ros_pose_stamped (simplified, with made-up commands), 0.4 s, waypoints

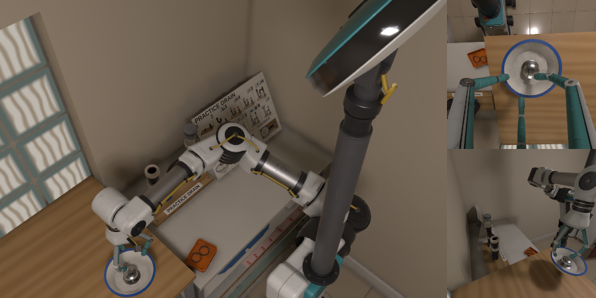R 470 263 292, 1 -1 -100, 53 85 0, 65, tips 0 -39 199, 34 20 200, -33 19 200. Base. Camera -142 495 1522, 44 -46 -77, -72 -69 0
pose: {position: {x: 0.4703, y: 0.2626, z: 0.2921}, orientation: {x: 0.276, y: 0.961, z: -0.002, w: 0.004}}
gripper: {position: 0.0646}
thumb: {thumb_x: 0.0000, thumb_y: -0.0385, thumb_z: 0.1991}
index: {index_x: 0.0337, index_y: 0.0196, index_z: 0.1998}
middle: {middle_x: -0.0334, middle_y: 0.0193, middle_z: 0.1999}
base: {forward: 0.0000, left: 0.0000, turn_left: 0.000}

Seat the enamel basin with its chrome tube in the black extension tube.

pose: {position: {x: 0.4463, y: 0.2907, z: 0.2883}, orientation: {x: 0.255, y: 0.967, z: 0.001, w: 0.000}}
gripper: {position: 0.0639}
thumb: {thumb_x: 0.0000, thumb_y: -0.0391, thumb_z: 0.1989}
index: {index_x: 0.0337, index_y: 0.0195, index_z: 0.1998}
middle: {middle_x: -0.0333, middle_y: 0.0192, middle_z: 0.1999}
